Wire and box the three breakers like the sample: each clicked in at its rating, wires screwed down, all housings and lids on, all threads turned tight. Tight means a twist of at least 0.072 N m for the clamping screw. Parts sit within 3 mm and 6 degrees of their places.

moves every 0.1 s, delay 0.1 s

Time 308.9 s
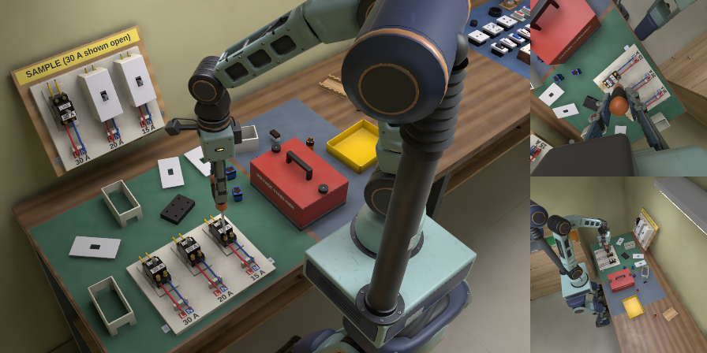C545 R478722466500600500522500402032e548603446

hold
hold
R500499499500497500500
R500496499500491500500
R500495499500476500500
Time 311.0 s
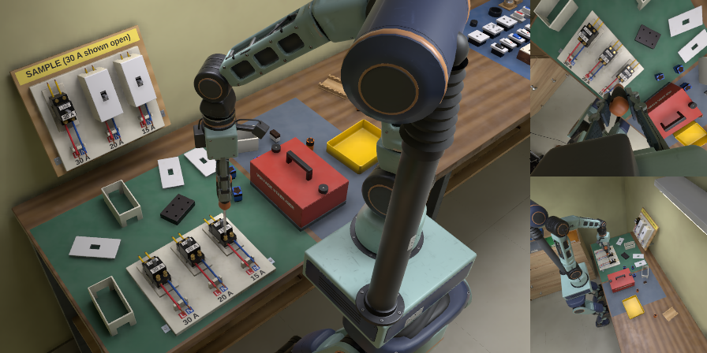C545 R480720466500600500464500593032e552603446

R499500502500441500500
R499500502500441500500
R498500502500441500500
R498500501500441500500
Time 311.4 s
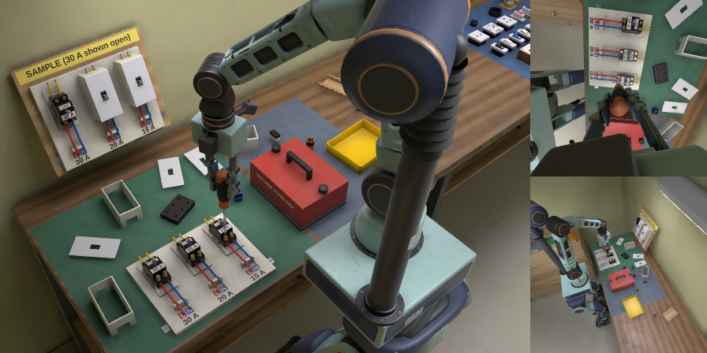C545 R480721466500600500409500541032e551603447

R498500501500445500500
R498499500500466501500
R499499500500487501500
R500500500500498500500
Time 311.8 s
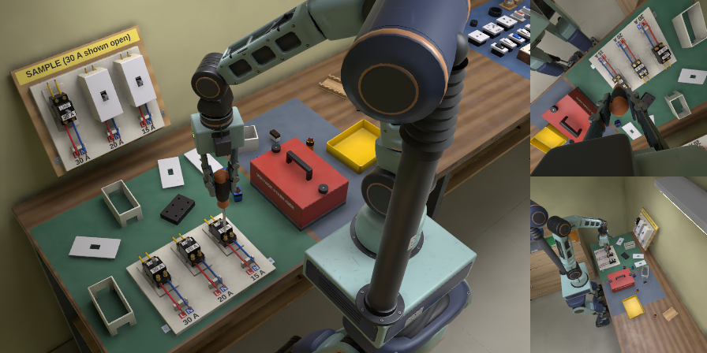C545 R479721467500600500405500470032e551603448

hold
R500500500
hold
hold
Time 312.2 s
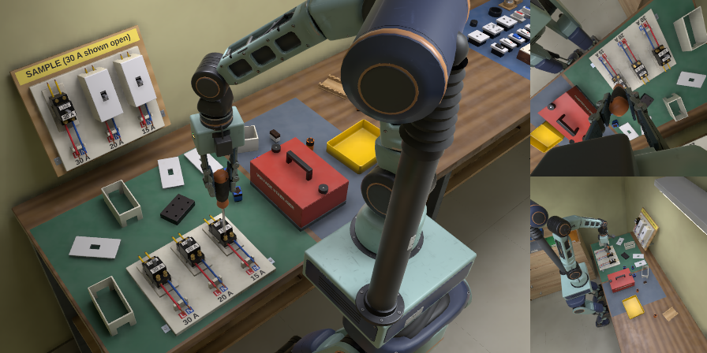C545 R479721467500600500405500468032e551603448

hold
R500501500
R501502500
R501504501500502500500
R500504501500508500500
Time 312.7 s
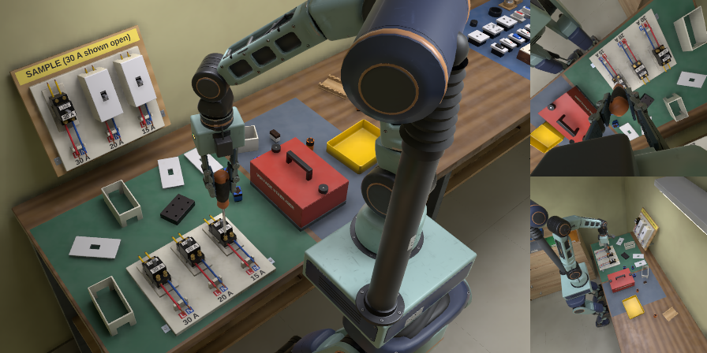C545 R479721467500600500405500469032e550603448

R501503500500524500500
R502502499500540500500
R502502499500551500500
R502502498500557500500
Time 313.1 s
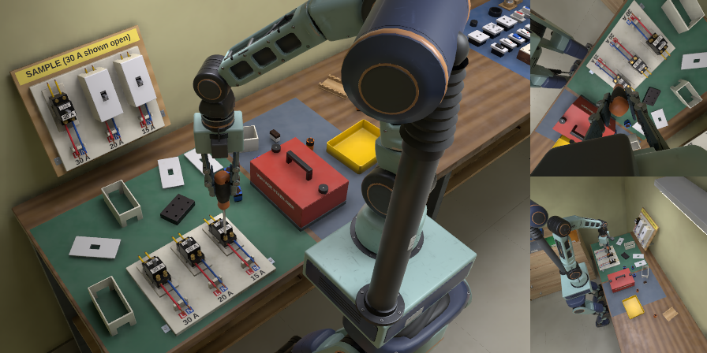C545 R480722467500600500400500501032e550603448

R502502498500559500500
R502502498500560500500
R501502498500559500500
R501502497500560500500
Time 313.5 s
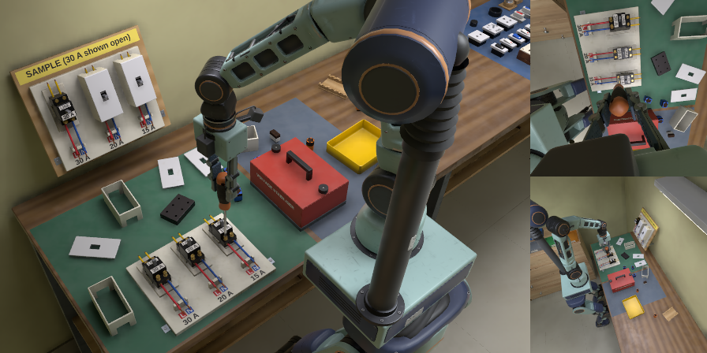C545 R480722466500600500444500583032e551603447

R500502497500560500500
R499502498500559500500
R499502498499559500500
R499502498500559500500
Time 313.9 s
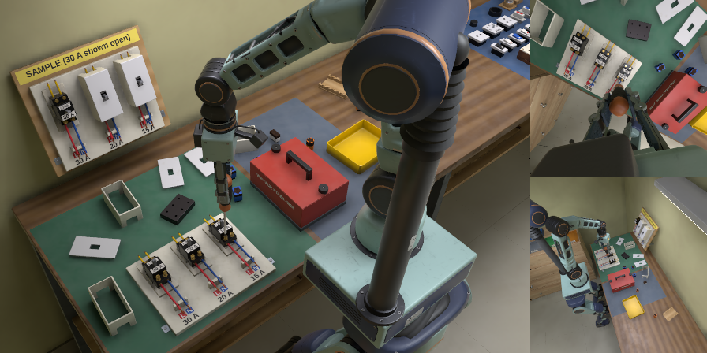C545 R480722465500600500519500598032e551603446

R498502498500559500500
R498502499500559500500
R498502500500560500500
R498502500500560500500
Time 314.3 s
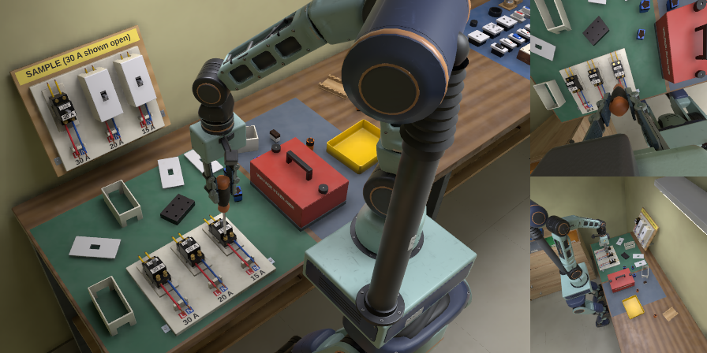C545 R479722465500600500592500539032e550603446

R498502500500559500500
R498502501500559500500
R498502501500560500500
R499502502500559500500
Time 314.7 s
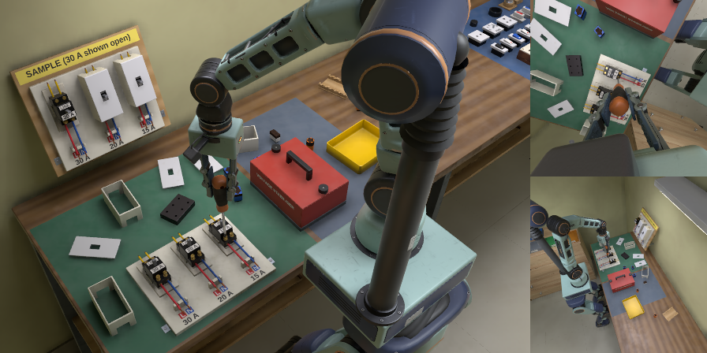C545 R478722465500600500589500454032e549603446

R499502502500560500500
R500502502500556500500
R500502501500535500500
R500502500500513500500
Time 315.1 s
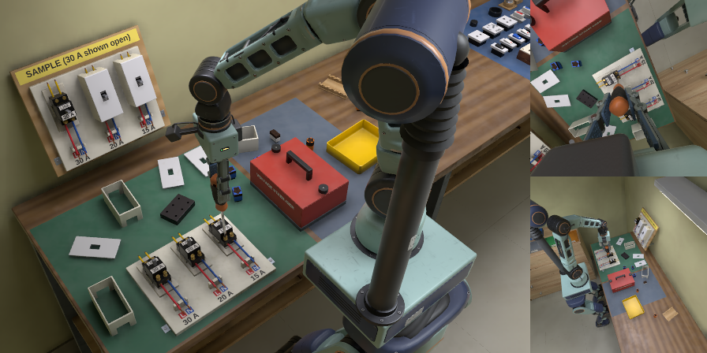C545 R478722466500600500527500404032e548603446

hold
hold
R500502500500500500500
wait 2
R500498500500497500500
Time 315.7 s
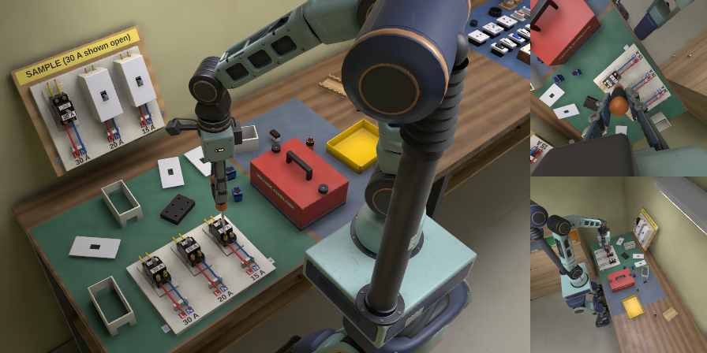C545 R478722466500600500522500402032e548603446

R500495499500491500500
R500495499500476500500
R500497498500461500500
R500498498500450500500
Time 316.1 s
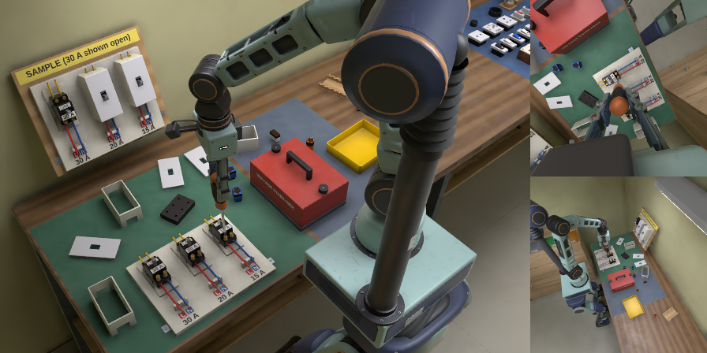C545 R478721465500600500554500416032e549603446

R501499498500445500500
R502500498499442500500
R502500499499442500500
R502500499500441500500
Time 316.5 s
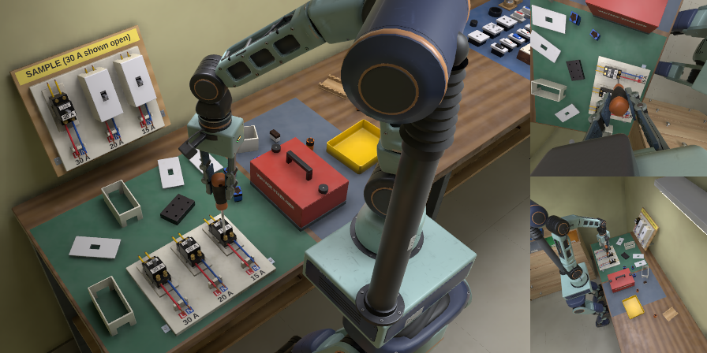C545 R479720465500600500599500484032e550603446

R502500500500441500500
R503500500500440500500
R503500500500440500500
R502500501500441500500
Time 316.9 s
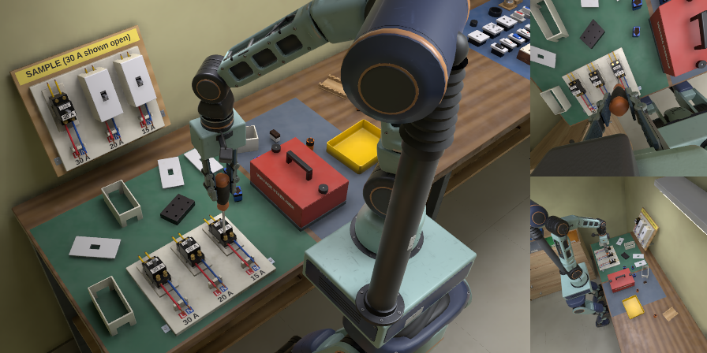C545 R480720465500600500575500567032e551603445

R502500502500441499500
R501500502500441499500
R501500502500441500500
R501500502500441500500
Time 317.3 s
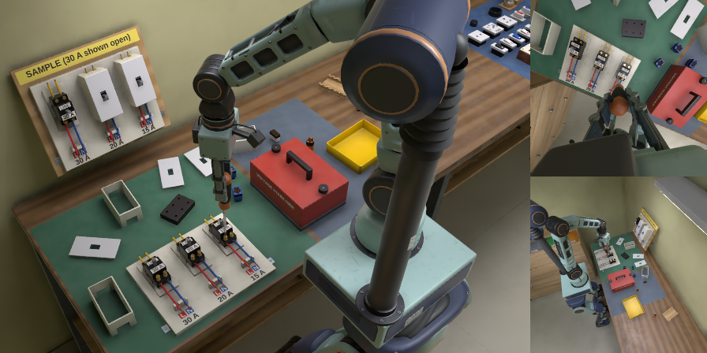C545 R480720465500600500507500600032e551603446

R500500503500441500500
R499500503500440500500
R499500502500441500500
R499500501500441500500
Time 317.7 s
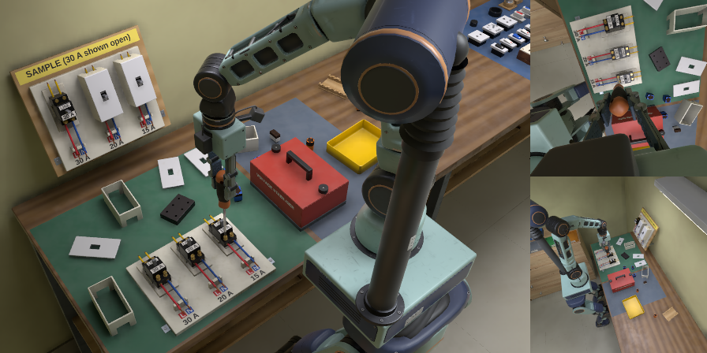C545 R480721466500600500427500569032e551603446

R498500501500440500500
R497500502500441500500
R498500501500446500500
R499499500500466500500
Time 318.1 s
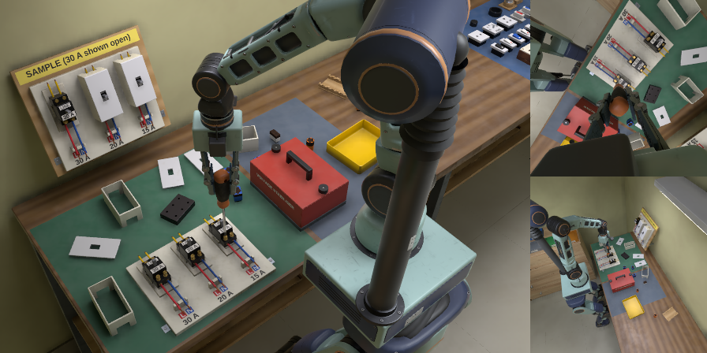C545 R479721467500600500402500479032e550603447

R500499500500487500500
hold
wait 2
R500501500
R500503500
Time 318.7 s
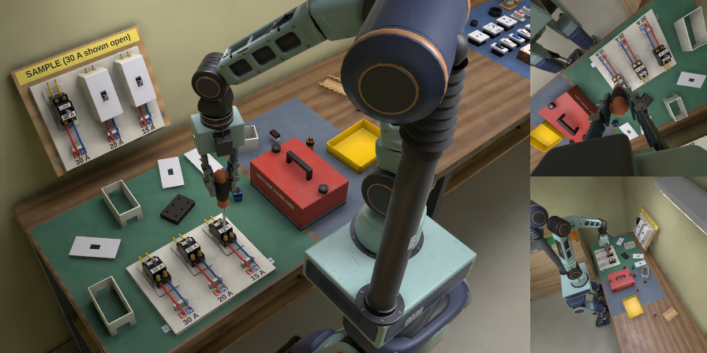C545 R479721467500600500405500468032e551603447

R500504500500503500500
R500505500500508500500
R501503500500524500500
R502502500500540500500
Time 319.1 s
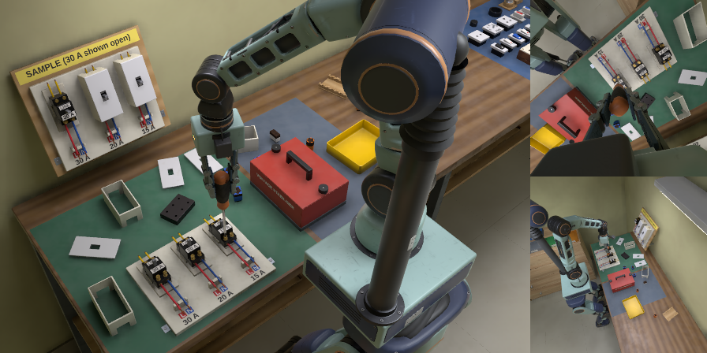C545 R479722467500600500403500477032e550603448

R502502499500551500500
R502502499500557500500
R502502498500559500500
R502502498500560500500
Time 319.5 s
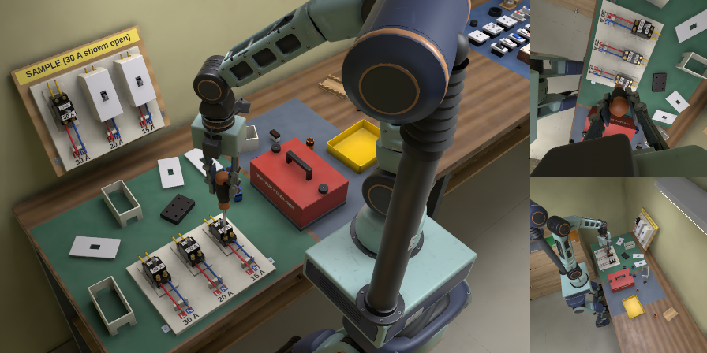C545 R480722467500600500414500551032e550603447

R501502497500559500500
R500502497500559500500
R500502497500559500500
R499502498500560500500
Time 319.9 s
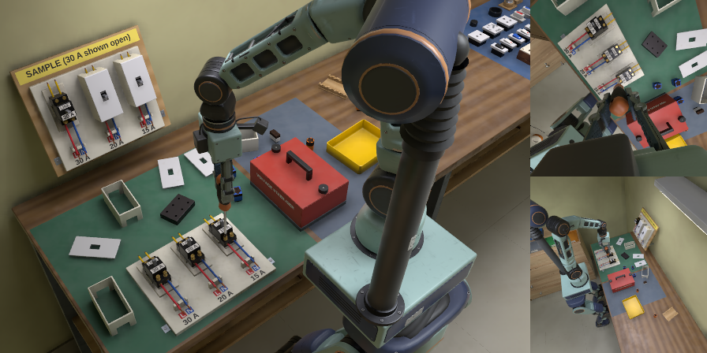C545 R480722466500600500474500597032e550603446

R499502498500560500500
R498502498500560501500
R498502498500560501500
R498502499500559501500
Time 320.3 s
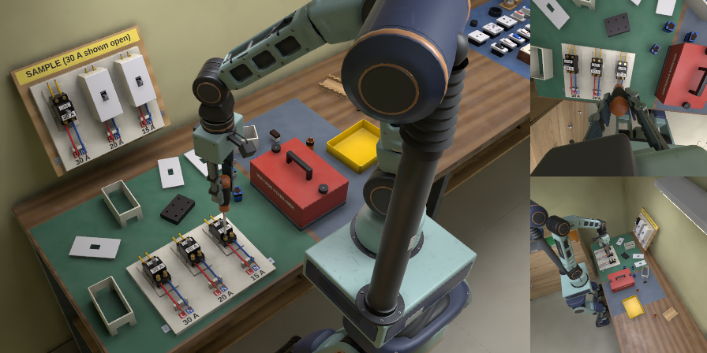C545 R480722465500600500567500574032e550603446

R497502500500560501500
R497502500500560500500
R497502501500560500500
R498502501500559501500
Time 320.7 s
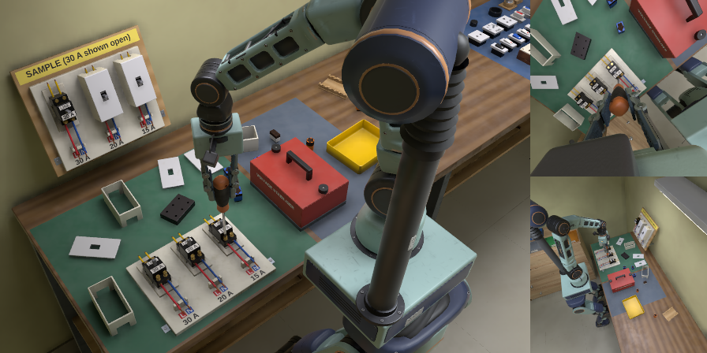C545 R479722465501600500600499496032e549603446

R498502501501560501500
R498502502501559500500
R498502502500560500500
R500502503500556501500
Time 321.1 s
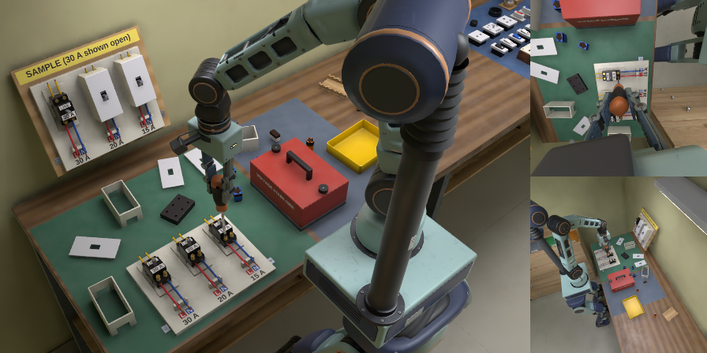C545 R478722465501600500569500428032e548603446

R500502501501534501500
R500502500500513500500
R499502500500503500500
hold
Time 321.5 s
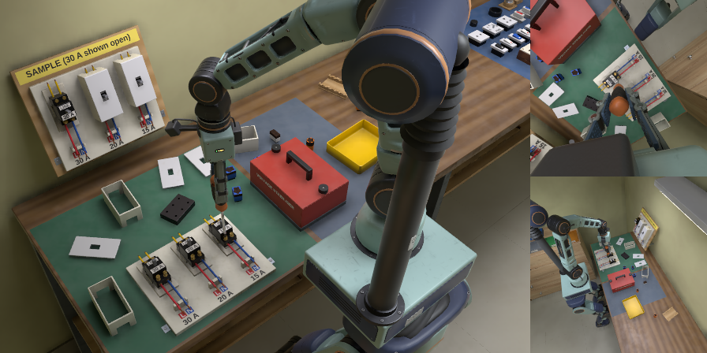C545 R478722466500600500523500403032e548603446

R500502500
hold
hold
R500498500500496501500
R500495499500490501500
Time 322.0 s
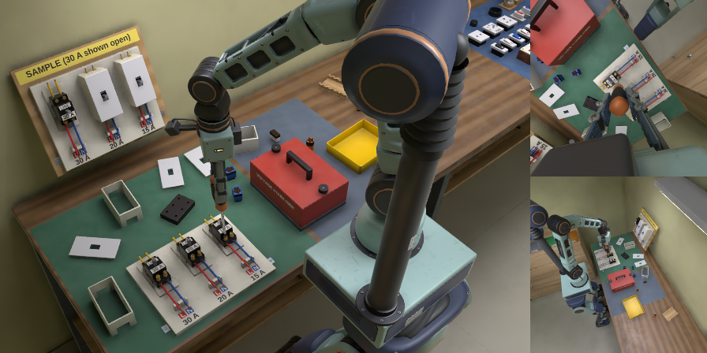C545 R478722466500600500523500403032e548603446

R500494498500477500500
R500496498500462500500
R501499498500450500500
R502500498500445500500
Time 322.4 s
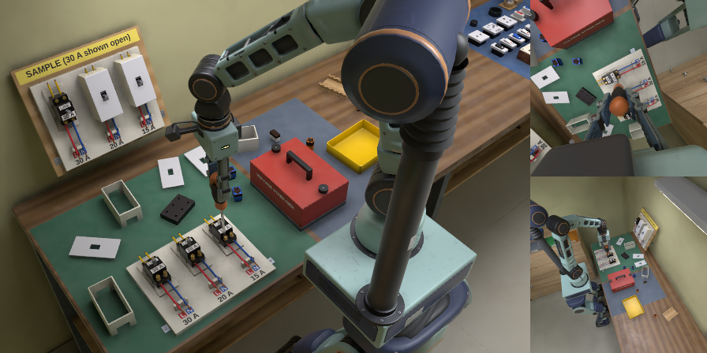C545 R478720465500600500554500416032e549603445

R502500498500442500500
R502500499500441500500
R502500500500441499500
R502500500500441499500
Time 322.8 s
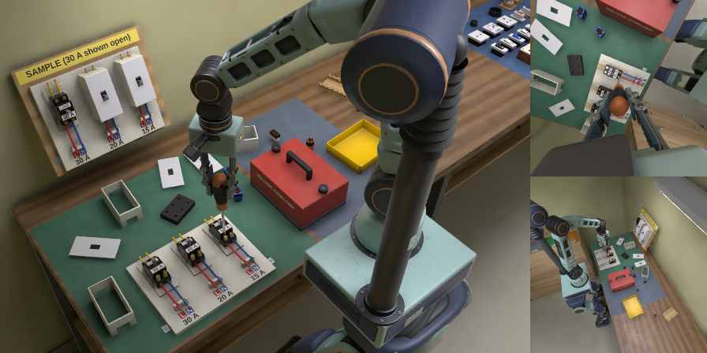C545 R479721464500600500600500496032e550603445

R502500500499441500500
R503500500499441500500
R503500501500441500500
R502500502500441500500
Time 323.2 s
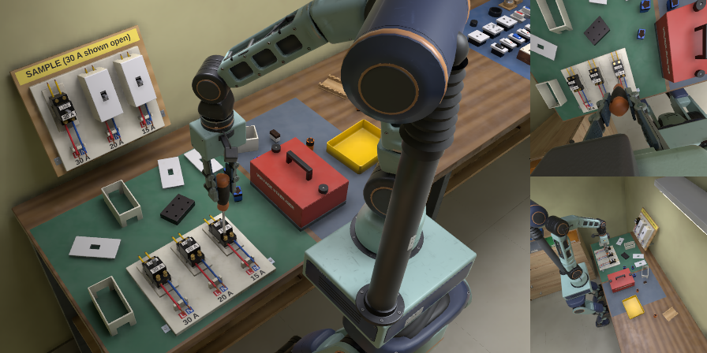C545 R480721465500600500575500567032e551603445

R501500502500440500500
R501500502500441500500
R501500502500441500500
R500500503500441500500
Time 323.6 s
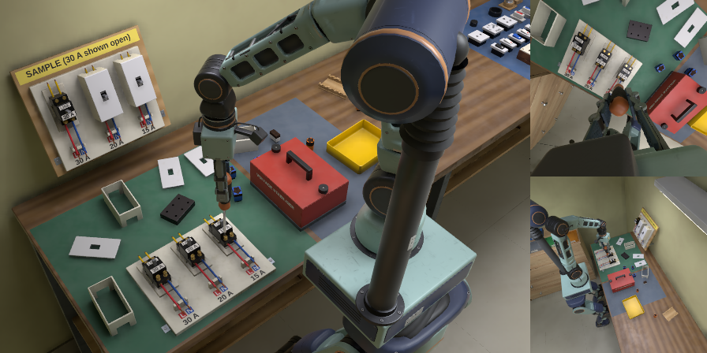C545 R480721465500600500485500599032e551603446

R499500503500441500500
R499500502500441500500
R499500501500440500500
R498500501500440500500
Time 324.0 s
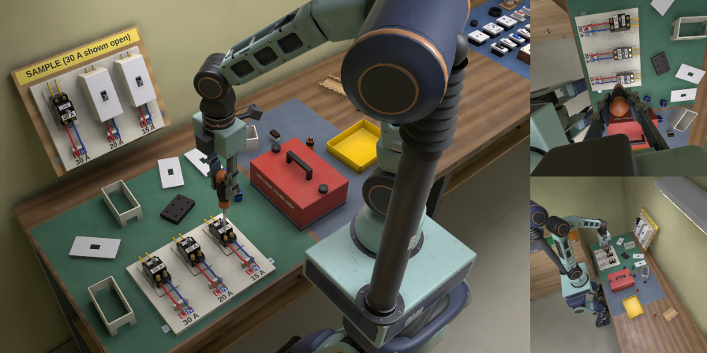C545 R480721466500600500421500561032e551603446

R497500501500442500500
R497500501500445500500
R499499501500465500500
hold
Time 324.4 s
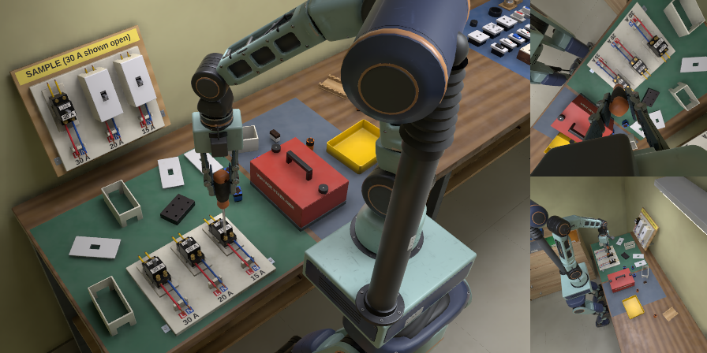C545 R479721467500600500404500473032e550603447

R500499500500498501500
hold
R500500500500500500500
hold
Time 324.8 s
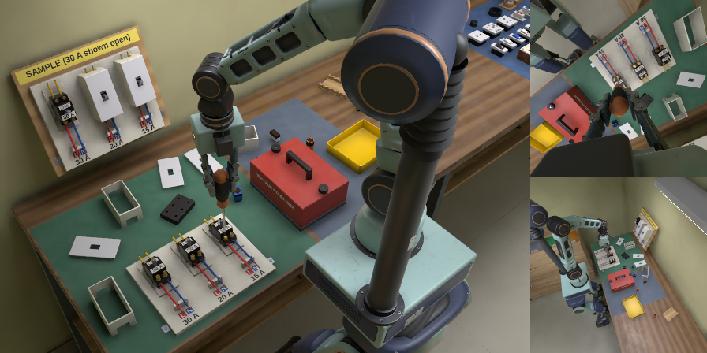C545 R479721467500600500405500468032e550603447

hold
hold
R500502500
R501504500
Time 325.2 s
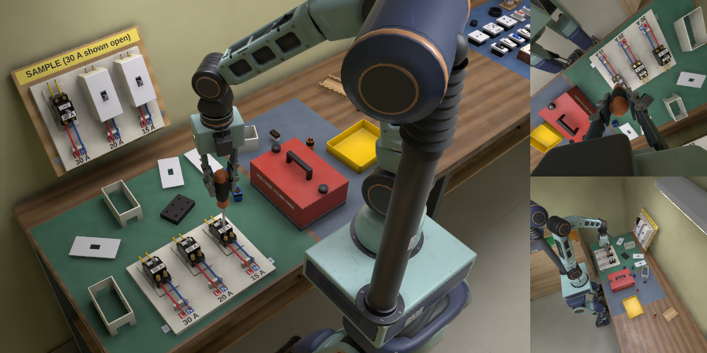C545 R479721467500600500405500468032e550603447

R501505500500502500500
R501504500500508500500
R501503500500524500500
R502502500500540500500
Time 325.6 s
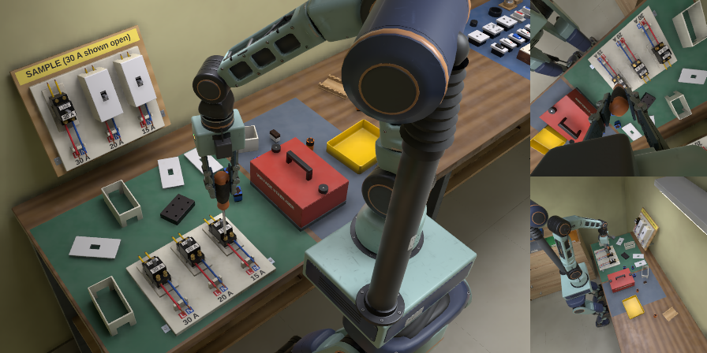C545 R479722467500600500403500477032e550603448

R502502499500552500500
R502503499500557500500
R502503498500558500500
R502503498500559500500
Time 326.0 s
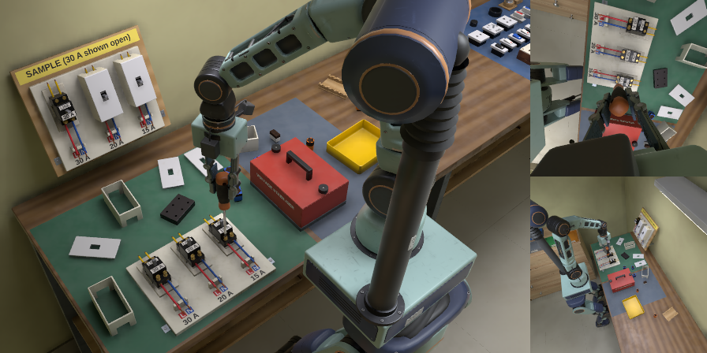C545 R480722467500600500420500560032e550603447

R501503498500560500500
R501503497500560500500
R500503497500560500500
R500503497500560500500
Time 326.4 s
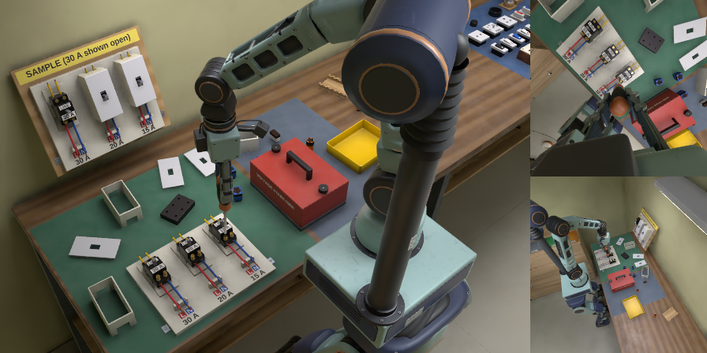C545 R481722466500600500485499599032e551603446

R499503498499560500500
R499503498499560500500
R498503498500560500500
R498503498500560500500
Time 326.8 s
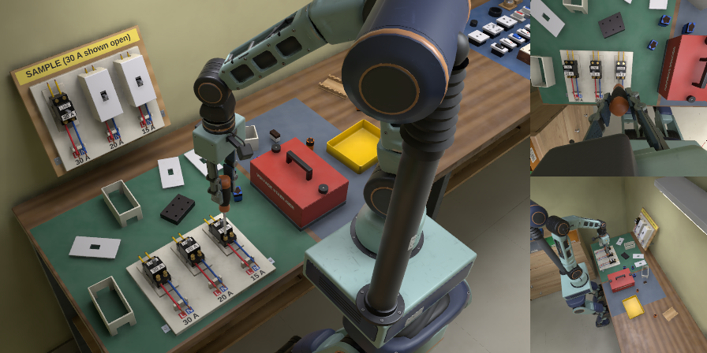C545 R480722465500600500574500567032e550603446

R498503500500560500500
R498503500500559500500
R498503500500559500500
R498503501500560500500
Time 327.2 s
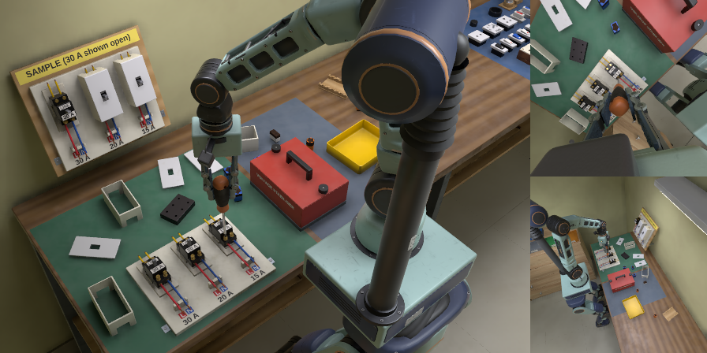C545 R479722465500600500599500486032e549603446

R498503502500560501500
R499503502500560501500
R499503502500560500500
R499503502500555500500
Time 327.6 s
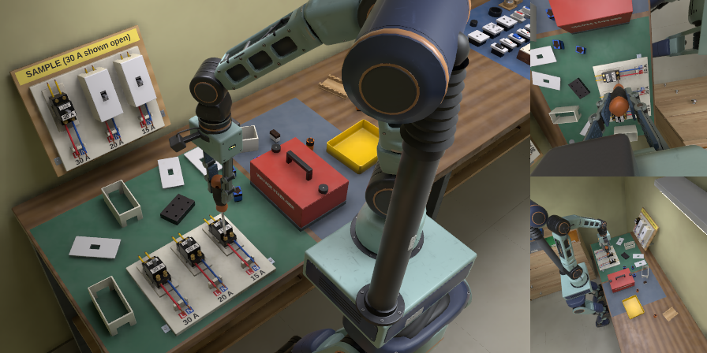C545 R478722465500600500551500414032e548603446

R500503501500535500500
hold
R500503500
hold
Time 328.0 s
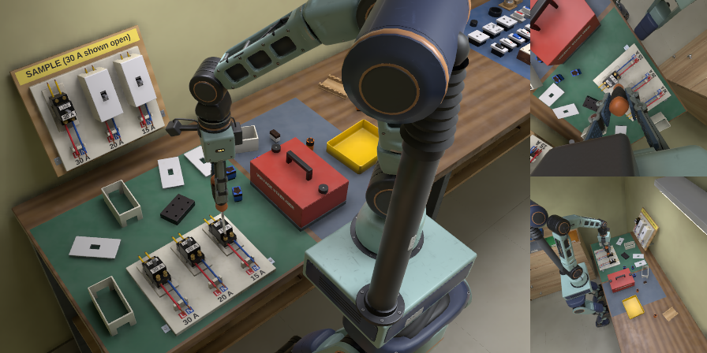C545 R478722466500600500523500403032e548603445

hold
R500499500500497500500
R500495499500491500500
R500494498500476500500
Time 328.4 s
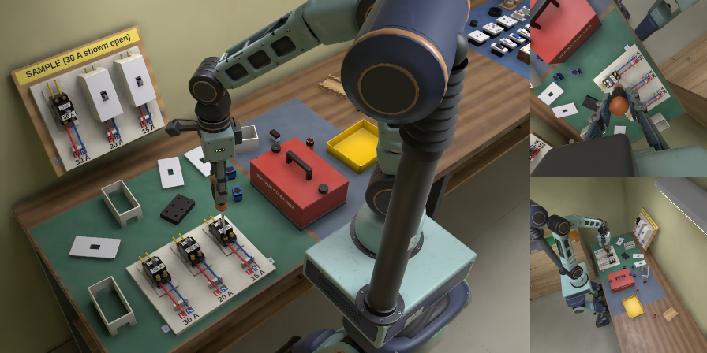C545 R478722466500600500528500404032e548603445

R500496498500461500500
R500499498500450500500
R501500498500444500500
R502500498500441500500
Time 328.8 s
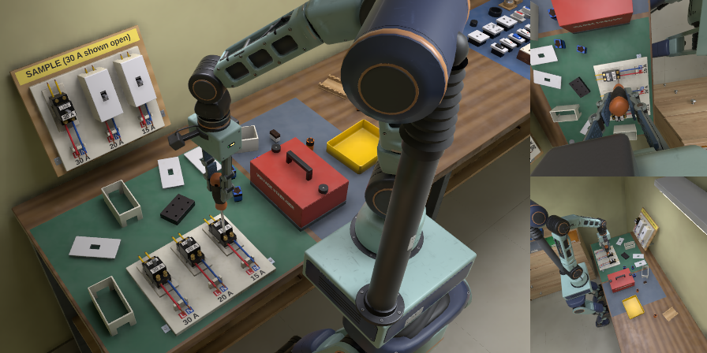C545 R478721465500600500577500436032e549603445

R502500499499441500500
R502500499499442500500
R503500500500442500500
R503499500500442500500
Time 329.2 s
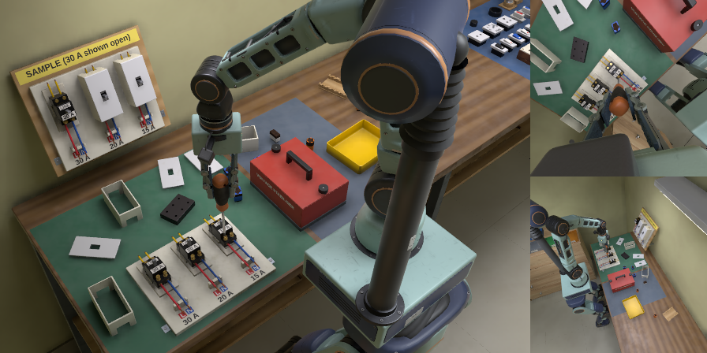C545 R479721464500600500596500529032e551603445

R503500501500440500500
R502500501500441500500
R502500501500441500500
R501500502500441499500
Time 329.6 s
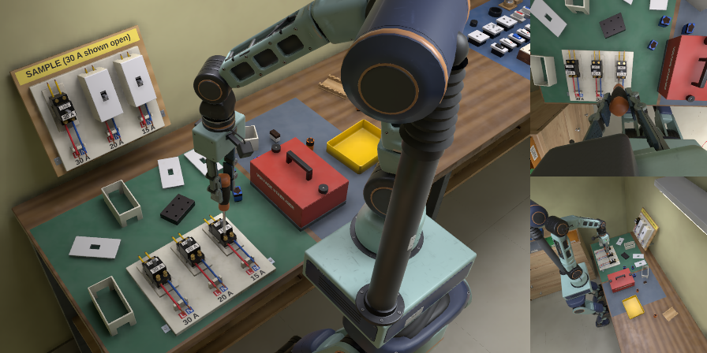C545 R480721465500600500539500592032e551603445

R501500503500440499500
R500500503500440500500
R500500502500441500500
R500500502500441500500
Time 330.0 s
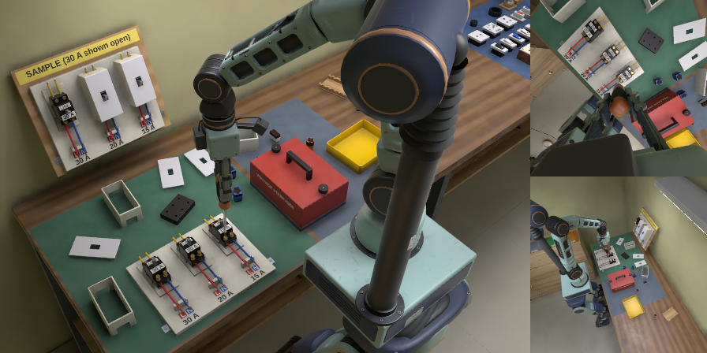C545 R480721466500600500452500588032e551603446

R499500502500442500500
R498500502500441500500
R498500502500441500500
R498500501500440500500
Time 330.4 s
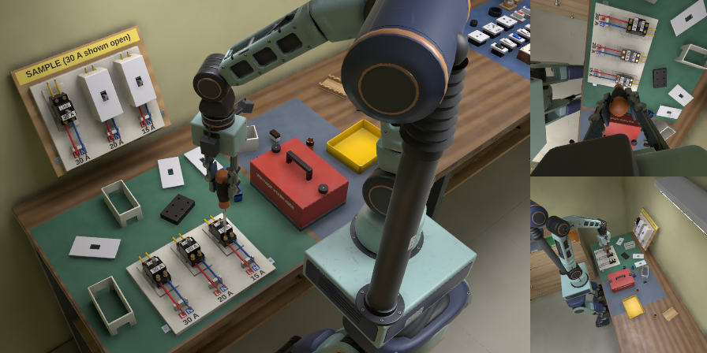C545 R480721467500600500402500520032e551603447

R498500501500444500500
R498500500500465500500
hold
hold
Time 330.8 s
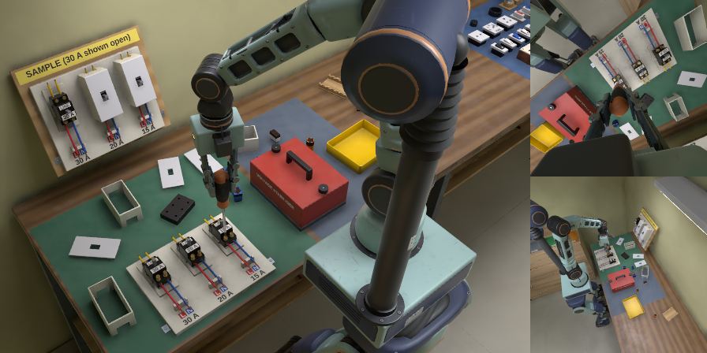C545 R479721467500600500406500467032e550603447

R500499500500500500500
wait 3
R500501500
R501503500
R501504500500502500500
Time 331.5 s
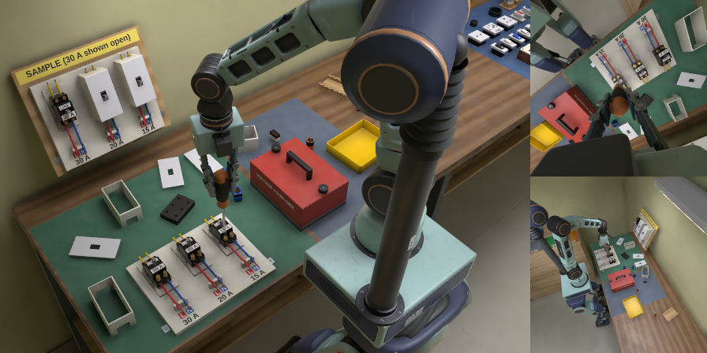C545 R479721467500600500406500467032e550603447

R500504501500508500500
R501503500500524500500
R502502500500540500500
R503501499500551500500
